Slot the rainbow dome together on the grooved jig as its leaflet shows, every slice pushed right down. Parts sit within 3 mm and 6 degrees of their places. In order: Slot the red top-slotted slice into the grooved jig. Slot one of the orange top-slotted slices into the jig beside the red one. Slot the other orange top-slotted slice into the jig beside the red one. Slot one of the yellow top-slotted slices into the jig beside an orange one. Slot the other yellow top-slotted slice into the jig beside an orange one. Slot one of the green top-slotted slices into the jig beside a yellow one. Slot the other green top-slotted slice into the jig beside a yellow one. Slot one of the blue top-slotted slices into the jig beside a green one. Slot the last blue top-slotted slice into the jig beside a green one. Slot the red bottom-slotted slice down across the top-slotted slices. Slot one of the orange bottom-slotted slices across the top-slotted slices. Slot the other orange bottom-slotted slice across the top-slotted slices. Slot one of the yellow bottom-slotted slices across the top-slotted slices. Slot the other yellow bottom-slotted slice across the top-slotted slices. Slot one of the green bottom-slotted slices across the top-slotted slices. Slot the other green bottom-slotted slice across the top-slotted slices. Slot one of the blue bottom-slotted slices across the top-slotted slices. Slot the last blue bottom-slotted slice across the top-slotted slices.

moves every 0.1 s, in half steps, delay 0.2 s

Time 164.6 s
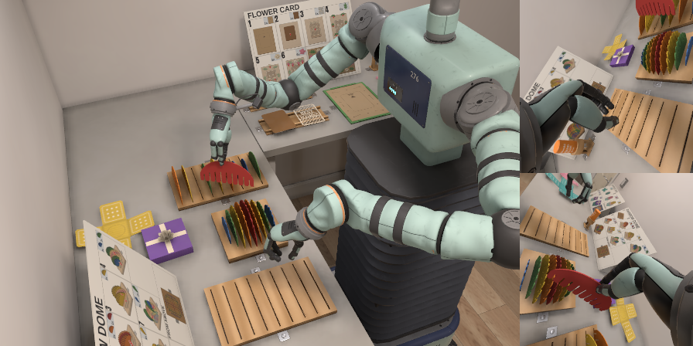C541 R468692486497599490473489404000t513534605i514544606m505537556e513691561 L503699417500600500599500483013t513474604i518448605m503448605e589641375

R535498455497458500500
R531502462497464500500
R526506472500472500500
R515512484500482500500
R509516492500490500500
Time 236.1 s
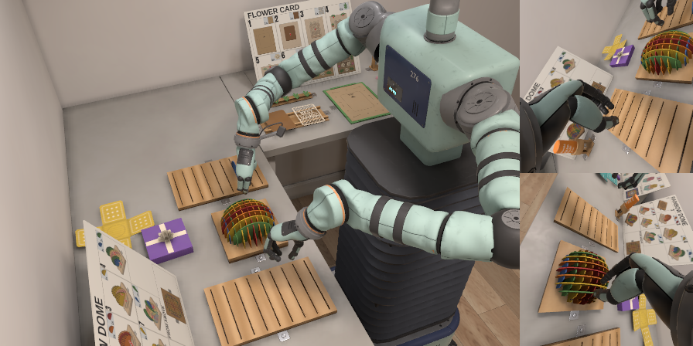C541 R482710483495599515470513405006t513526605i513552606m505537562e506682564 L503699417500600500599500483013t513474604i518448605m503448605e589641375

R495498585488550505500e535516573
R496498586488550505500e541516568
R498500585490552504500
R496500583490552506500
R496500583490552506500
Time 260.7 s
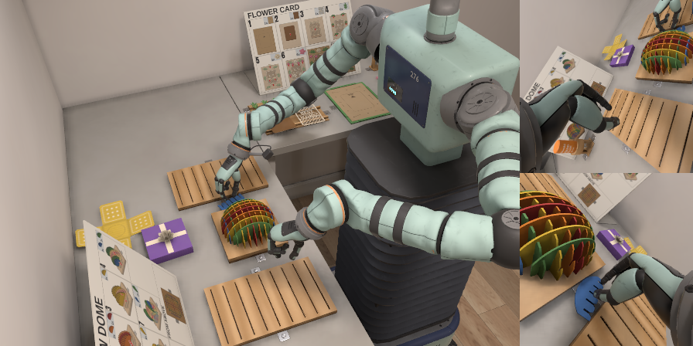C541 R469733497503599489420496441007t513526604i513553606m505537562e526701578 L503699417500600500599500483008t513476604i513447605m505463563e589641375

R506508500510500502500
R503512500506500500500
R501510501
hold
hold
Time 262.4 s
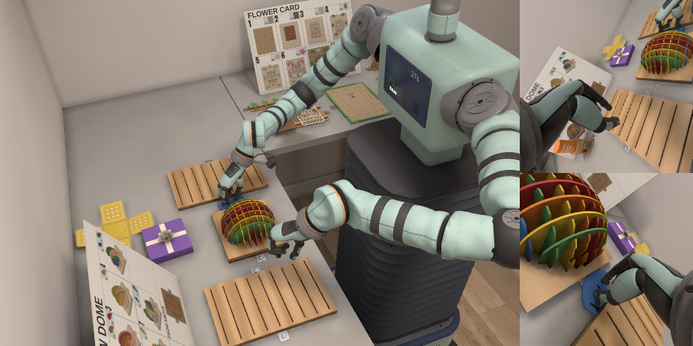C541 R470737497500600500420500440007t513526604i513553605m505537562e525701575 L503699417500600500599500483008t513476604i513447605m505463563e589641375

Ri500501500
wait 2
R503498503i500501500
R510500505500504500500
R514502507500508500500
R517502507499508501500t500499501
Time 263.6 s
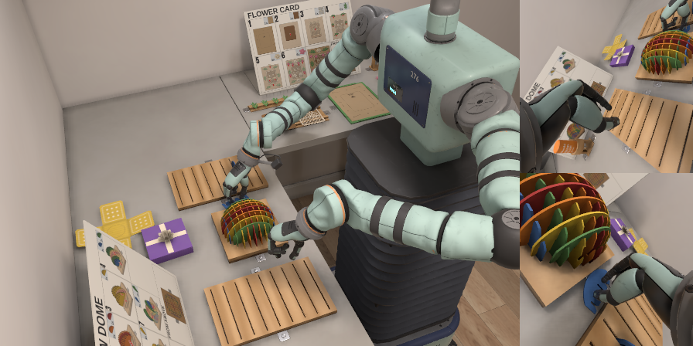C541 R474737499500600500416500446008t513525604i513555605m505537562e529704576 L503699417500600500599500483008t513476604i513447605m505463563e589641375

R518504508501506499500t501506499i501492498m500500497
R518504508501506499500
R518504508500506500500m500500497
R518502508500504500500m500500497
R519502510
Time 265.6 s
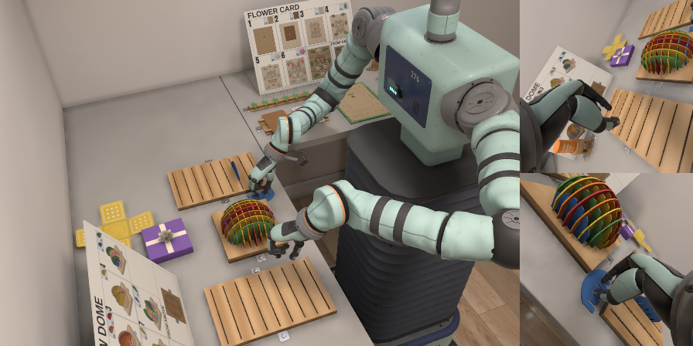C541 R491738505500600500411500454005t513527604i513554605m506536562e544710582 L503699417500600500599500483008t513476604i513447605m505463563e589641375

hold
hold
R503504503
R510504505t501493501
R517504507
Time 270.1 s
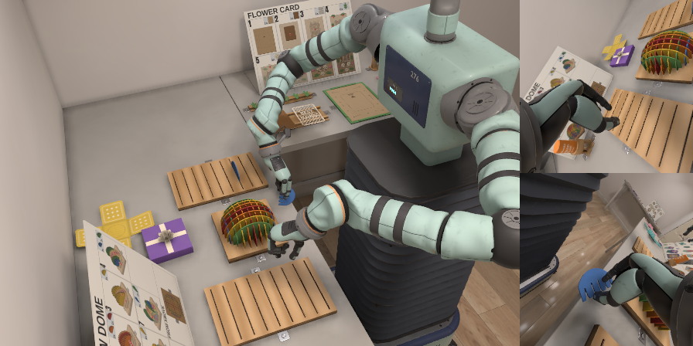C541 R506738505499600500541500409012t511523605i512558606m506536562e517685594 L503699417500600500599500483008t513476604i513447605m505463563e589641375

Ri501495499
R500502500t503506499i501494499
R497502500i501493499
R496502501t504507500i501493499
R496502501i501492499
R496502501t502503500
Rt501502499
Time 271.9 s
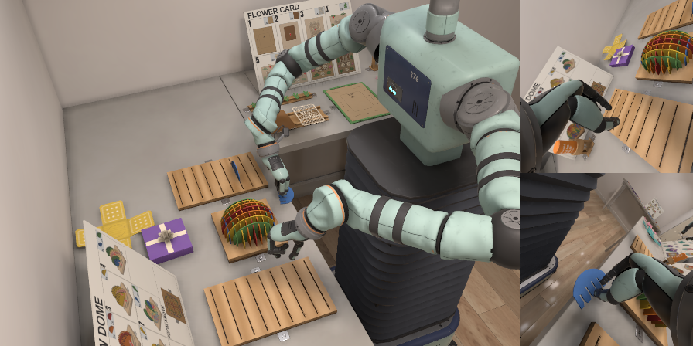C541 R504737505500600500539500408004t513527604i513550605m506536562e516685593 L503699417500600500599500483008t513476604i513447605m505463563e589641375

R503464500499532501500
R501462501499534501500
R501462501500532500500
R501466501500530500500
R503472500500524500500
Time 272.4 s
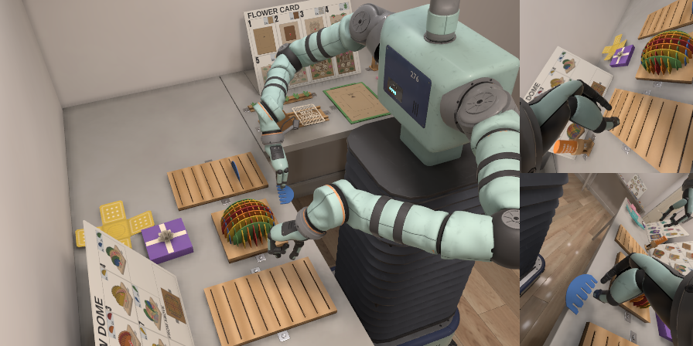C541 R505728505499600500513500401007t513525604i513553606m506536562e517682598 L503699417500600500599500483008t513476604i513447605m505463563e589641375

R503478500500518500500
R501482501500514500500
R501488501500510500500
R501494501
hold
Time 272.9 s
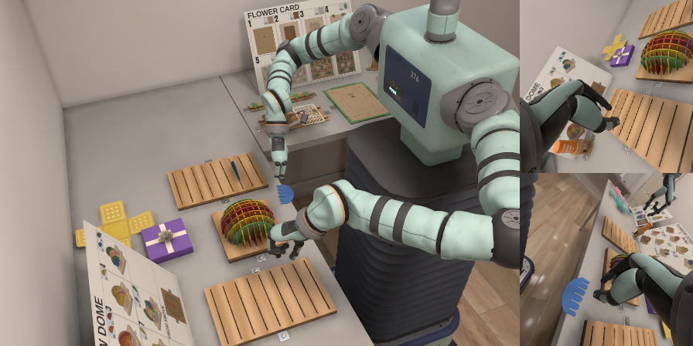C541 R505722505499600501494501400007t513525604i513553606m506536562e517680600 L503699417500600500599500483008t513476604i513447605m505463563e589641375

hold
B498500500
B488500500
B472500500
B459500500
B454500500
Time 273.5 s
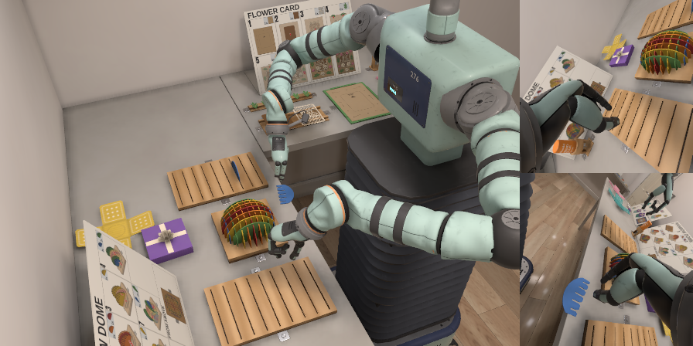C541 R506722505500600501493501400007t513525604i513553606m506536562e519680601 L504700417501600500599499483008t513476604i513447605m505463563e591641376

B457500500
B467500499
B482500499
R483504496500500497500
hold
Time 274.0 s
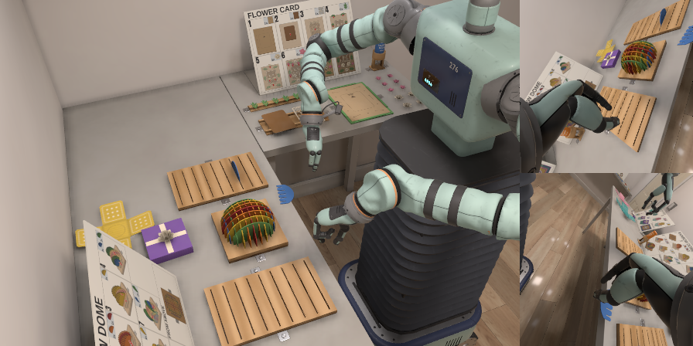C541 R530721514498600500493500400007t513525604i513553606m506536562e540680608 L528698425499600499599501483008t513476604i513447605m505463563e611641383

R496500498
hold
hold
hold
hold
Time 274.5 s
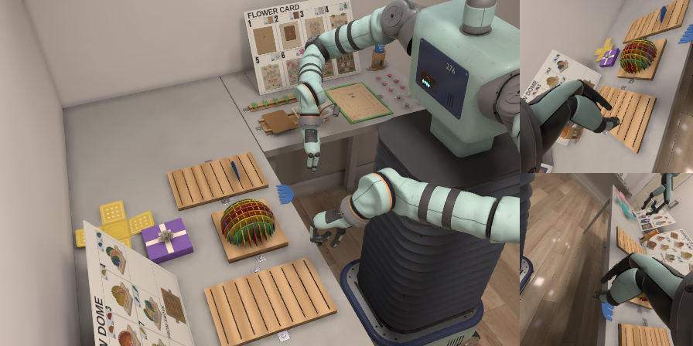C541 R528722513500600501493501400007t513525604i513553606m506536562e541680608 L526699425500600500599500483008t513476604i513447605m505463563e612641383

hold
hold
hold
Re483474502
Re461436505
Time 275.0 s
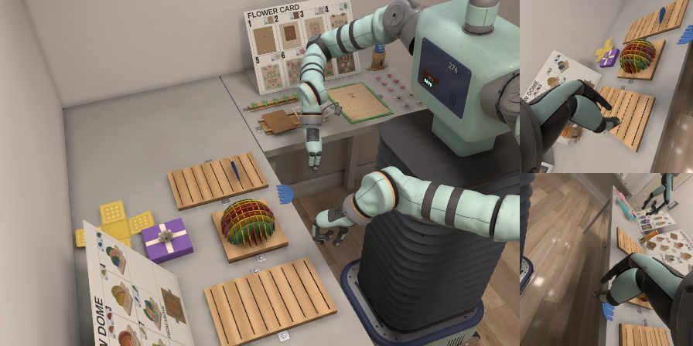C541 R528722513500600500493500400007t513525604i513553606m506536562e541680608 L527699425500600500599500483008t513476604i513447605m505463563e612641383

Re453418498
Re457416493
Re461420486
Re464422481
Re468426475
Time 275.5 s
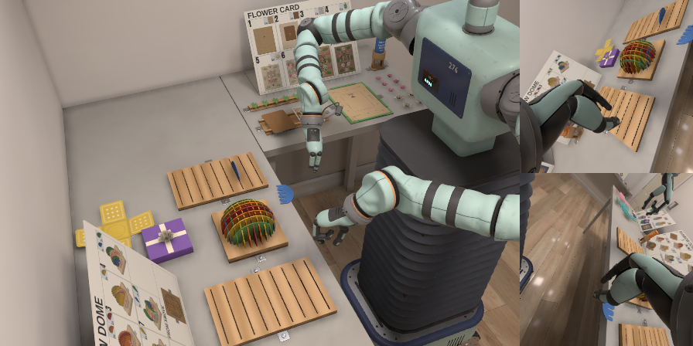C541 R529722513499600501493500400007t513525604i513553606m506536562e532664608 L527699425500600500599500483008t513476604i513447605m505463563e612641383

Re471430470
Ri500501500e475434469
R501498501497504503500t500498500i500503500e488466484
R501500501493508507500
R501502501488512513500
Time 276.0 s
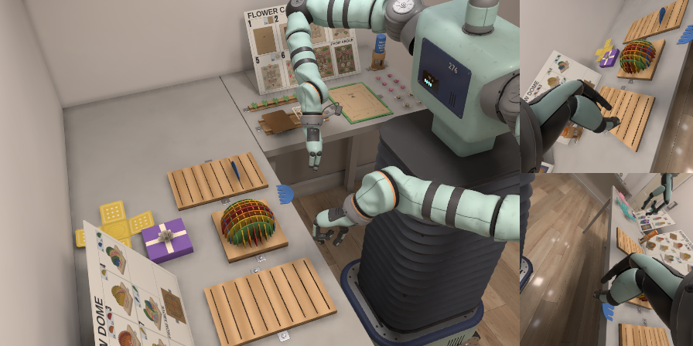C541 R529722513499600500493500400007t513525604i513553606m506536562e524644602 L527699425500600500599500483008t513476604i513447605m505463563e612641383

R501504501480518520500
R500506503474526525500
R499508501471530528500
R499510501468532531500
R499510501468532533500
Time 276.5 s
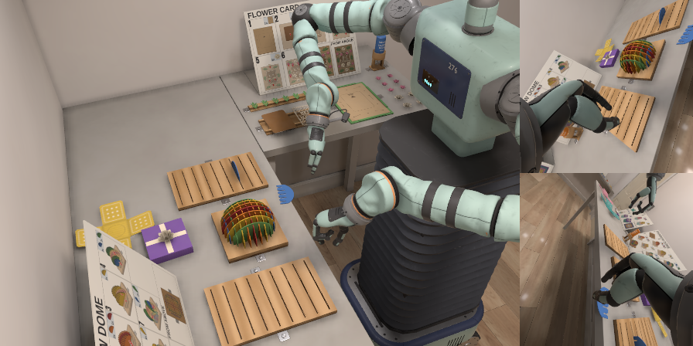C541 R528723513484598487479484404011t513523604i513556606m506536562e531658610 L527699425500600500599500483008t513476604i513447605m505463563e612641383

R499510501468532533500
R497510500468534533500e595600505
R499510499470534532500
R499510499470534532500
R497512500468534533500
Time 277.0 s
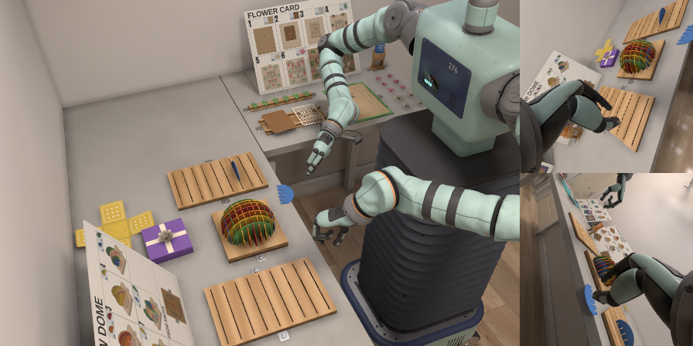C541 R526726512452582469462449423011t513523604i513556606m506536562e553686616 L527699425500600500599500483008t513476604i513447605m505463563e612641383

R497514500468532533500
R499514499470532532500e566556447
R499512499470534532500e552548438
R499512496470532532500
R499512496470532529500
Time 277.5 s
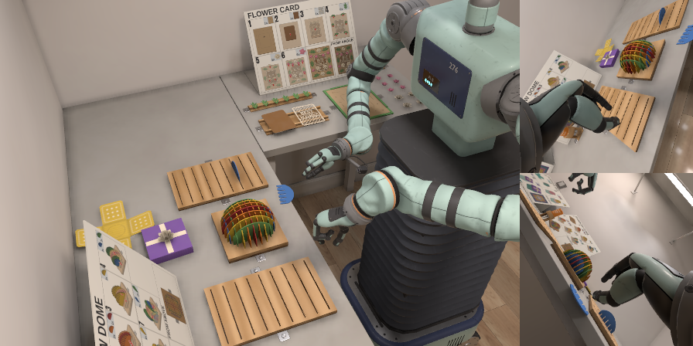C541 R524728512422554469462419455011t513523604i513556606m506536562e577705608 L527699425500600500599500483008t513476604i513447605m505463563e612641383

R496512496471530528500
R496512496474528525500
R493524495480522520500
R488540495487514512500e496510429
R486540496493506507500e486504448
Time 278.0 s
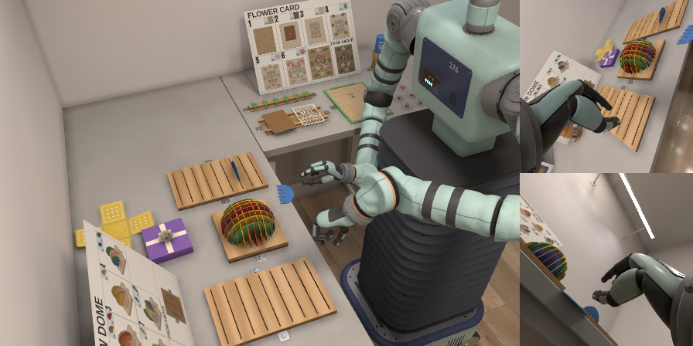C541 R522731511404522484480403490011t513523604i513556606m506536562e588715586 L527699425500600500599500483008t513476604i513447605m505463563e612641384

R490530498e491502468
R496516501
R500504503
hold
hold
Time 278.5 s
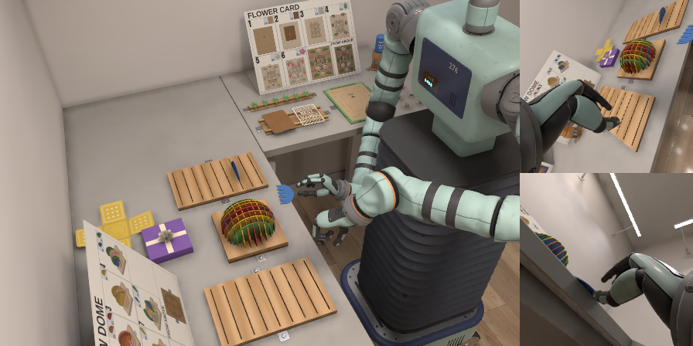C541 R519740509402514489486401497011t513523604i513556606m506536562e587717574 L527699425500600500599500483008t513476604i513447605m505463563e612641383

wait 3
R500498503
hold
hold
R493498501t500501500i499498500
R484498500499500499500t500504499i500496499
R480498502t501507498i501493498m500500498
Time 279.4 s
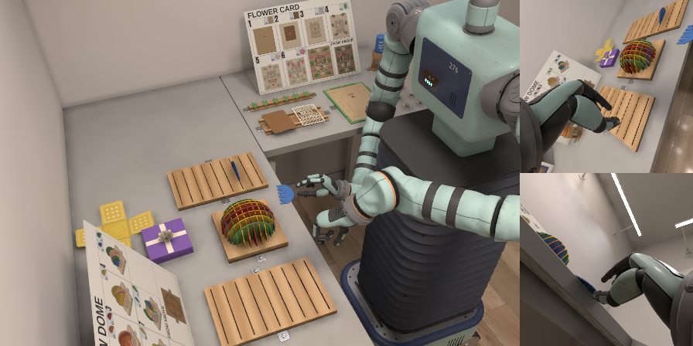C541 R519740509402515489485401497011t513523604i513556606m506536562e586717574 L527699425500600500599500483008t513476604i513447605m505463563e612641383

R480498502t500501500i500499500m499500500
R483498502i500502501
R486498502497500500500i499503501
R491498502
hold
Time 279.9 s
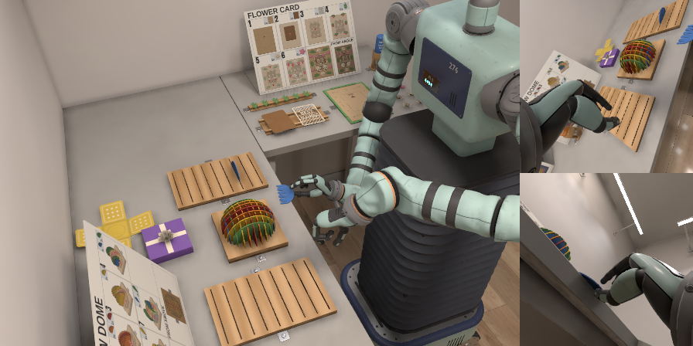C541 R514741509402515489485401498006t513526604i513553605m505536562e583717573 L527699425500600500599500483008t513476604i513447605m505463563e612641383

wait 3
Rt500504500i501495500
hold
Rt500504500i501494500
Rt500504500i500494500
Rt500504500i500494500
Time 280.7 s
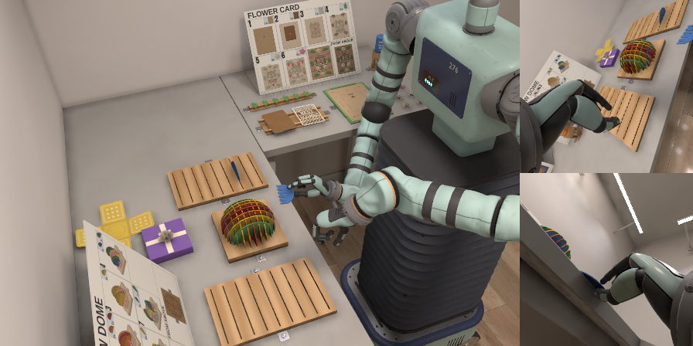C541 R512741509402515488485401499003t513528604i514550606m505536562e583716572 L527699425500600500599500483008t513476604i513447605m505463563e612641383

Rt500504500i501494499
Rt500504500i501496499
Rt500501500
Rt500505498i501493498m500500499
Rm501500497
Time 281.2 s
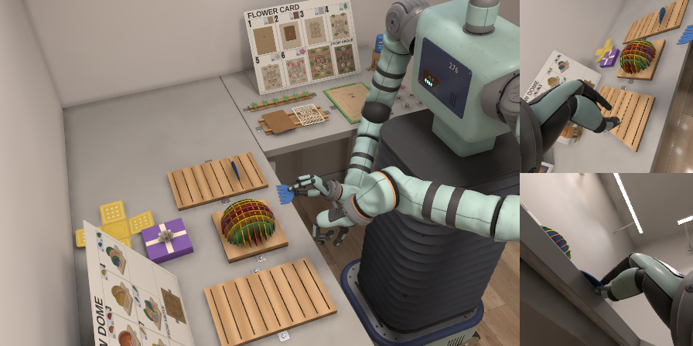C541 R512741509402515488485401499000t513532605i514544606m505536562e583716572 L527699425500600500599500483008t513476604i513447605m505463563e612641383

Rt500506498i501492498
Rt501507498m500500497
Rm500500497
hold
hold
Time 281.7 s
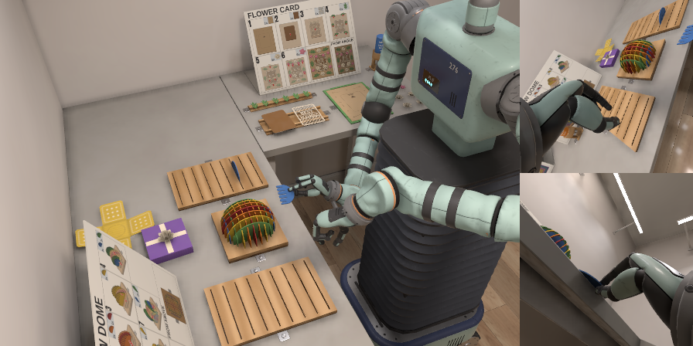C541 R512741509402515488485401499000t513532604i514543605m505536558e583716572 L527699425500600500599500483008t513476604i513447605m505463563e612641383

R499488501m500501498
R494478500501500499500
R487468498502500493500
R478462496504500489500
R472460495507498483500
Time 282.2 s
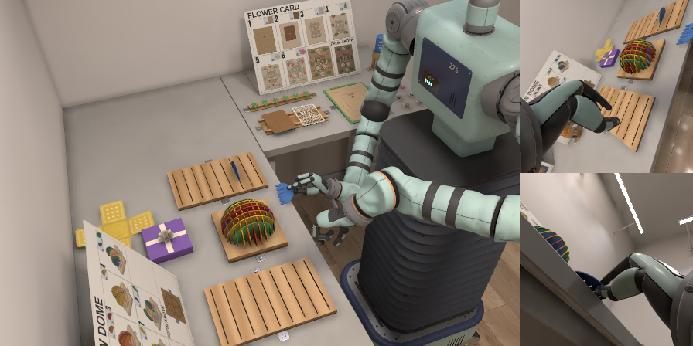C541 R511738509402517489483401498000t513532604i514543605m505537555e582716573 L527699425500600500599500483008t513476604i513447605m505463563e612641383

R470462497508494479500
R477468499511488477500
R484474500514482477500
R487478501516480475500
R487478501516480475500e466478546
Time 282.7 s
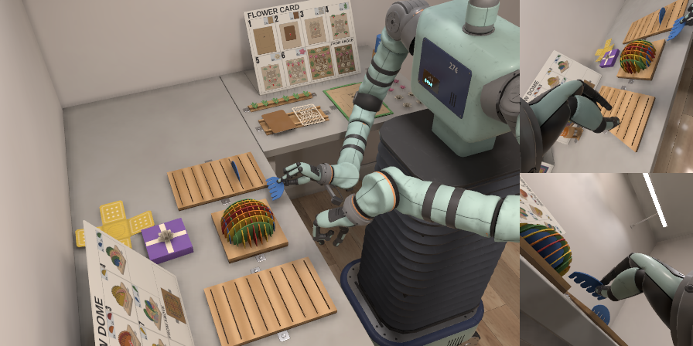C541 R504729507408536485465407488000t513533604i514543605m505537555e578714583 L527699425500600500599500483008t513476604i513447605m505463563e612641383

R486478499516480475500
R486480499516480475500
R486480499514480474500
R487478498514478474500
R486478499514478474500e439456530
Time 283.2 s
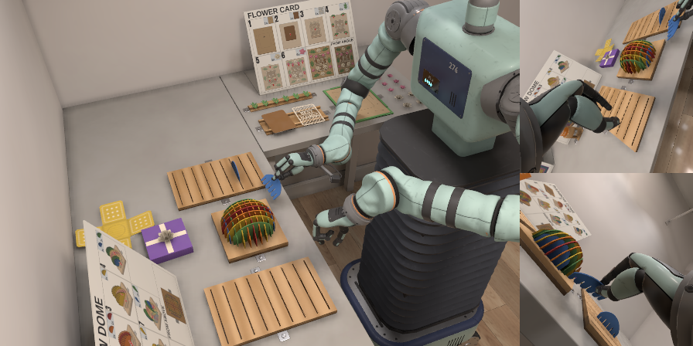C541 R501725506424560476449421466000t513533604i514543605m505537555e569709595 L527699425500600500599500483008t513476604i513447605m505463563e612641383

R486480499516480475500e432448525
R487480498516480475500
R486480499516480473500
R486480499516480473500
R485480498516480473500
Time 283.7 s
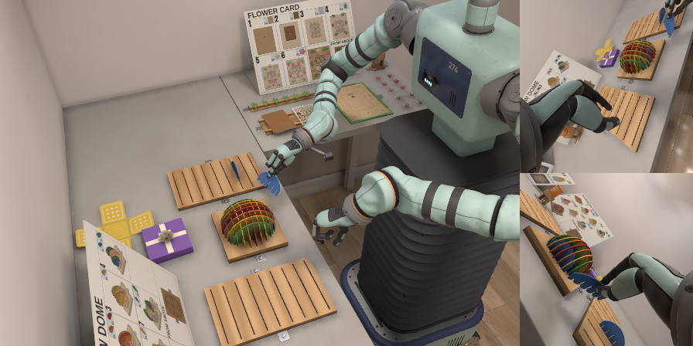C541 R497721505446580473441441444000t513533604i514543605m505537555e553696602 L527699425500600500599500483008t513476604i513447605m505463563e612641383

R486480496516480473500
R486480496516480473500
R486482499516480473500
R487482498514482474500
R489482496513486478500
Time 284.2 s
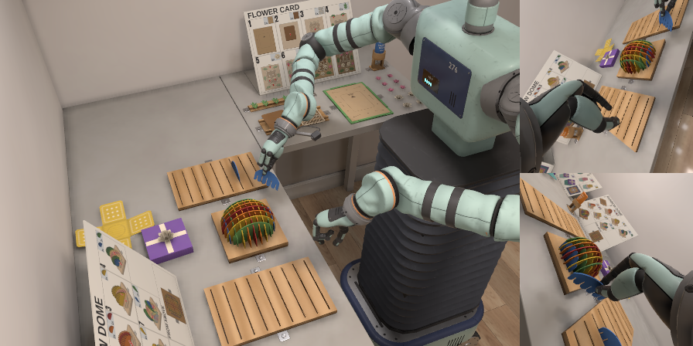C541 R494717504472594479443466425000t513533604i514543605m505537555e535676603 L527699425500600500599500483008t513476604i513447605m505463563e612641383

R490484498510488481500
R494488500508490485500
R496490501505492490500e482464486
R499494501503496495500
hold
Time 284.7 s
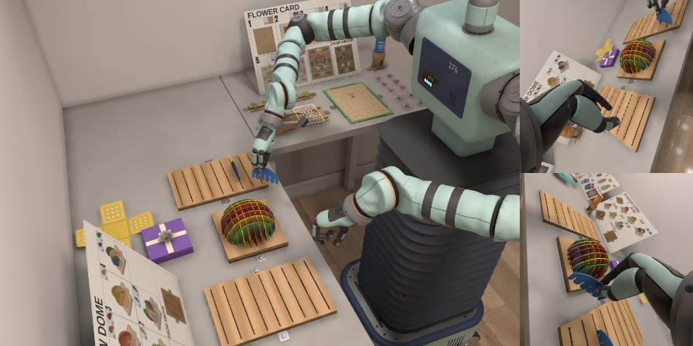C541 R491714503491599487448484416000t513533604i514543605m505537555e526659599 L527699425500600500599500483008t513476604i513447605m505463563e612641383

hold
hold
Rt503507498i501494498
hold
R504496499
hold
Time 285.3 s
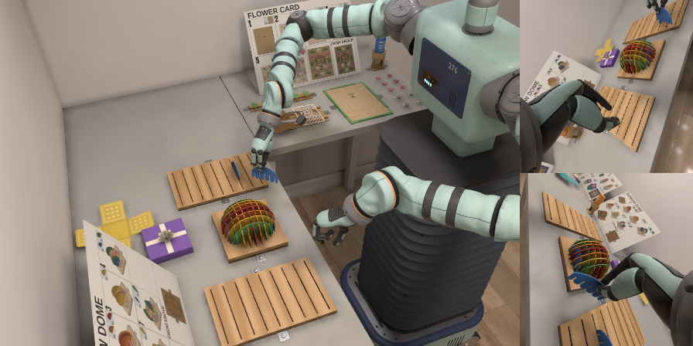C541 R491713504492599488449486415000t513533604i514543606m505537555e524656598 L527699425500600500599500483008t513476604i513447605m505463563e612641383

hold
hold
B504500500
B515500500
B529500501
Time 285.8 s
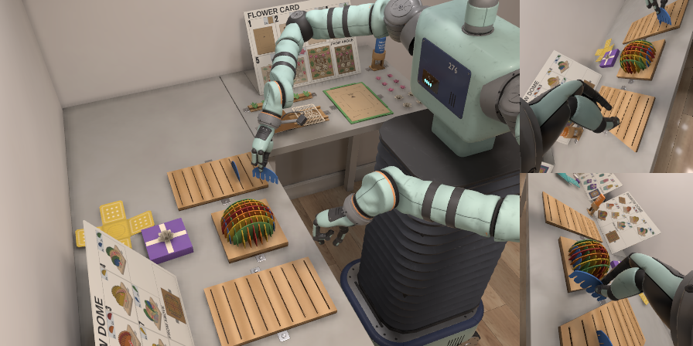C541 R491713503492599488449486415000t514533604i514543606m505537555e524656598 L527699425500600500599500483008t513476604i513447605m505463563e612641383

B540500501
B545500501
B543500501
B533500501
B519500501
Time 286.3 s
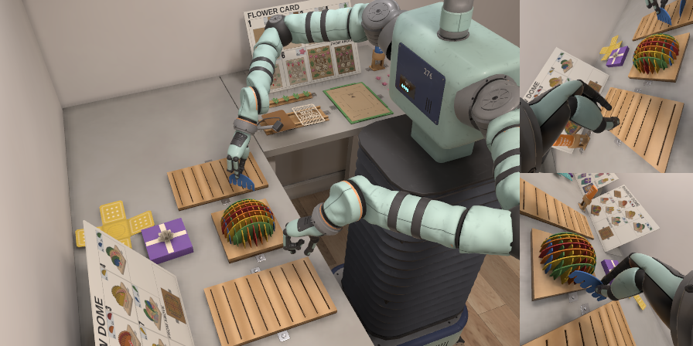C541 R472714496493599488449486415000t514533604i514543606m505537555e508656592 L508700418501600500599499483008t513476604i513447605m505463563e597642378

hold
hold
hold
hold
hold
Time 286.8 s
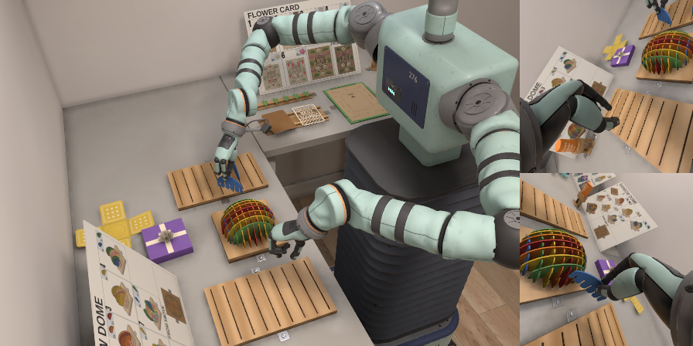C541 R468712495492599488449485415000t514533604i514543606m505537555e499656590 L504698416500600500599500484008t513476604i513447605m505463563e589641375

Rt501506498
hold
hold
hold
hold
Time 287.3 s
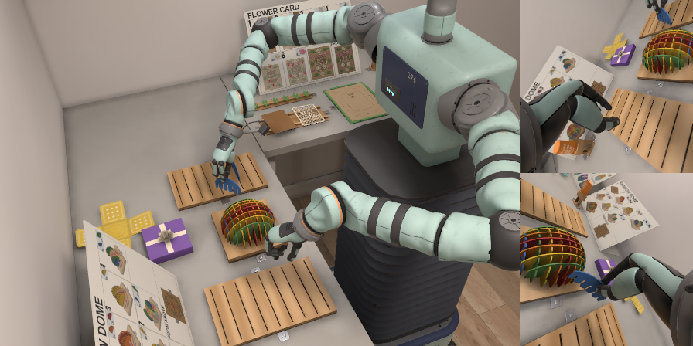C541 R466713494493599488449486415000t514533604i514543606m505537555e499656589 L502699416500600500599500483008t513476604i513447605m505463563e588641375

R501498499500494500500
R502496496500488500500
R506494495503480500500
R510492494503470500500
R512492492503462500500
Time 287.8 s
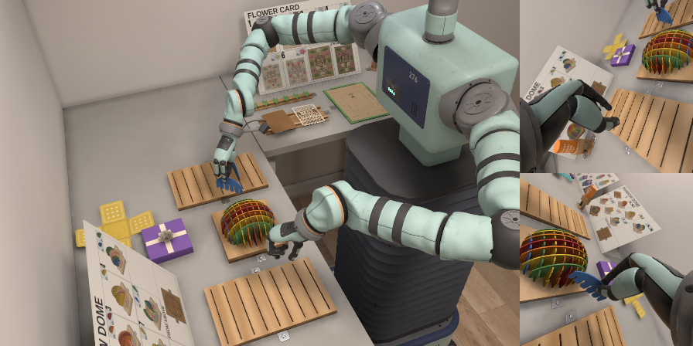C541 R467713494493599488455486412000t514533604i514543606m505537555e499655589 L502699416500600500599500483008t513476604i513447605m505463563e588641375

R512492492503456500500
R512490489503454500500
R512490487501454501500
R512490489501456501500
R513492491503462500500
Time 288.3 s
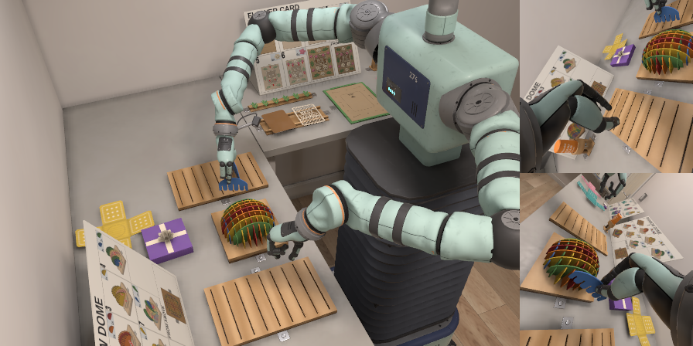C541 R470711491497599489492489401000t514533604i514543606m505537555e496649585 L503699416500600500599500483008t513476604i513447605m505463563e588641375

R512496489503468500500
R511498488501476501500
R512502487500486500500
R512506487
R509504492
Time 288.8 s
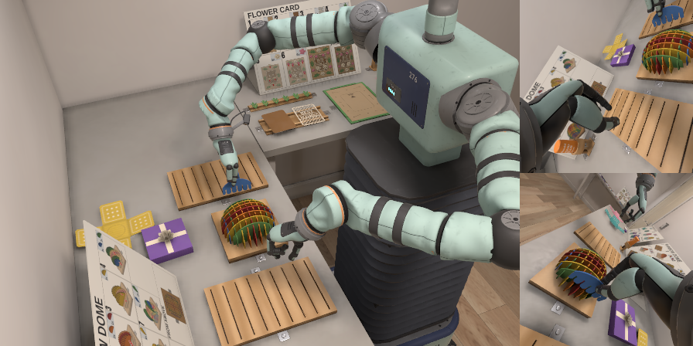C541 R473711487500599490523490403000t514533604i514543606m505537555e495654579 L503699416500600500599500483008t513476604i513447605m505463563e588641375

hold
hold
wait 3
R499496501
hold
hold
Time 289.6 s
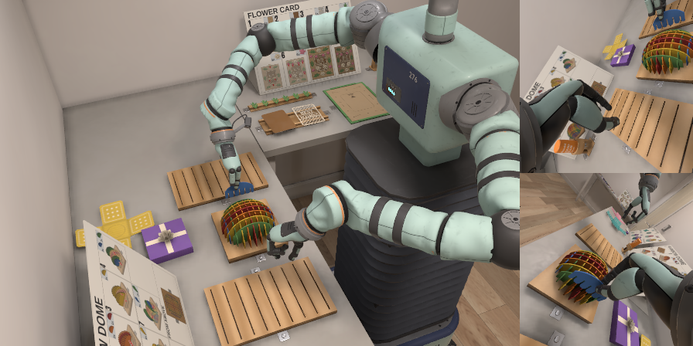C541 R474712486500599490524490403000t514533604i514543606m505537555e495655577 L503699416500600500599500483008t513476604i513447605m505463563e588641375

hold
R503512497499498501500
R506526495
R506526495497498500500
R504520499
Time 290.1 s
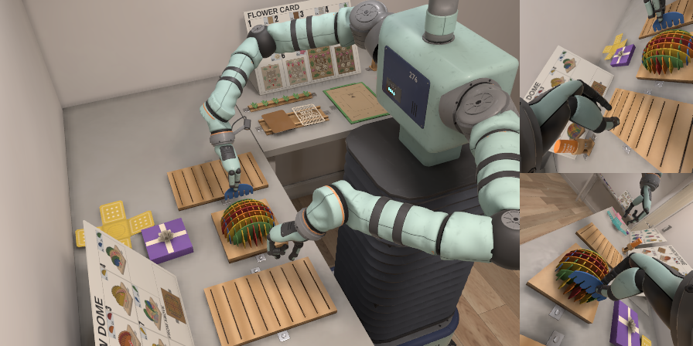C541 R474714485500599489524490404000t514533604i514543606m505537555e495656577 L503699416500600500599500483008t513476604i513447605m505463563e588641375

R503510503
hold
hold
hold
R501500501496500498500
R500502503492500497500
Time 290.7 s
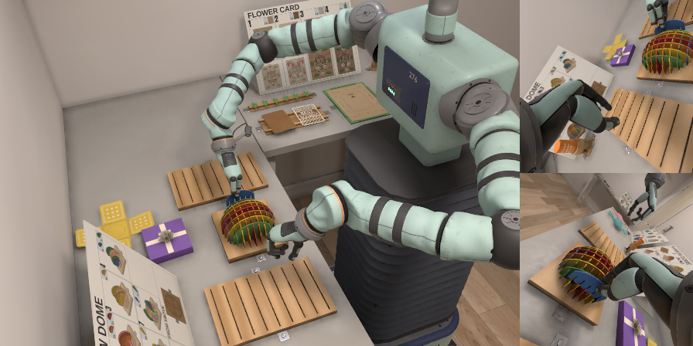C541 R474718485500599488525489404000t514533604i514543606m505537555e496660576 L503699416500600500599500483008t513476604i513447605m505463563e588641375

R501504504489500496500
R501506504486500496500
R501506504485500495500
R501506504485500495500
R501506504485500495500
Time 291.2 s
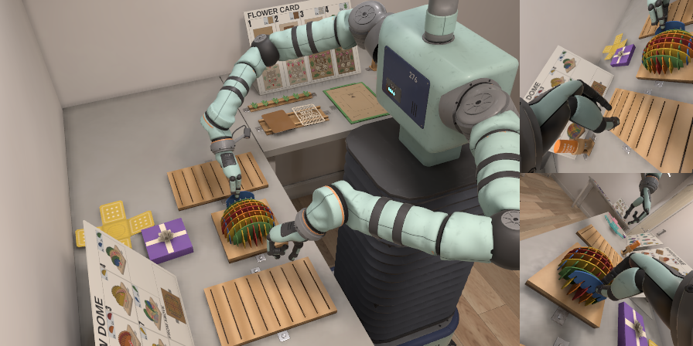C541 R474720485503598480525480405000t514533604i514543606m505537555e498665578 L503699416500600500599500483008t513476604i513447605m505463563e588641375

R501506504485500495500
R500512503488502495500
R501518501490502495500
R503516500490500495500
R503512500493500495500
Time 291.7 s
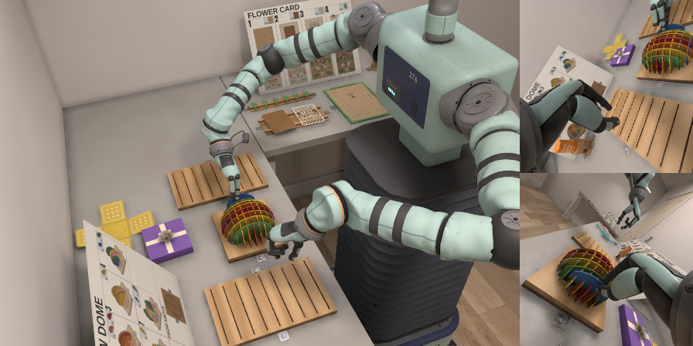C541 R474723485509594467523466409000t514533604i514543606m505537555e502673579 L503699416500600500599500483008t513476604i513447605m505463563e588641375

R503512500496500496500
R503512500496500498500
R503508500
hold
hold
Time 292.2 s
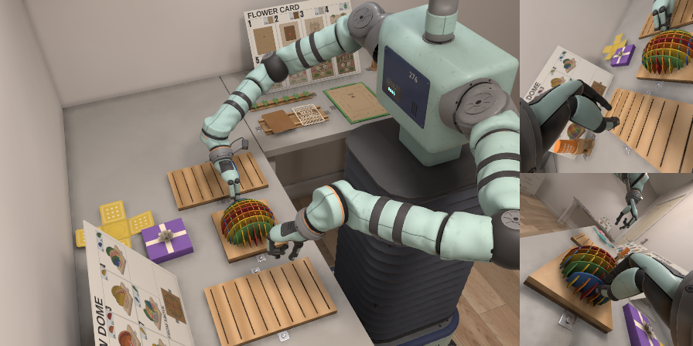C541 R474727485512591461521460411000t513533604i514544606m505537555e504678578 L503699416500600500599500483008t513476604i513447605m505463563e588641375

R501498501t500503499i500496499
Rt500499500i500499500
R501496501i500501500
R501494501t500498500i500501500
R501488504t500498500i500502500e493488501
R500480506t500498500i500504500
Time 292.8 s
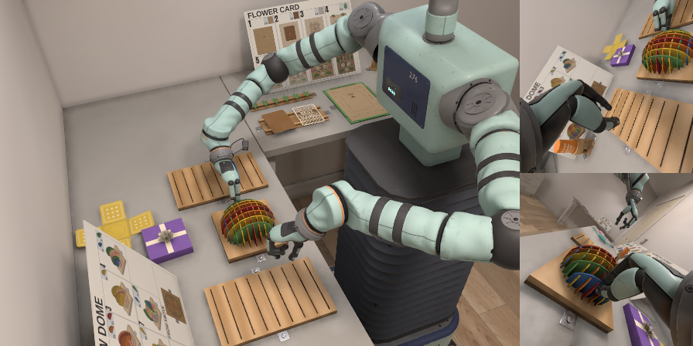C541 R474727485512591461521460411000t513532604i514545606m505537555e504678578 L503699416500600500599500483008t513476604i513447605m505463563e588641375

R499466508t500494500i499512500m500499503
R499456514t500496500i498514499m500500505
R500438527501502499500t500498500i499507498m500500505
R499428541501510499500i500500499m500500502
R500448548504528496500i500497500m500500502
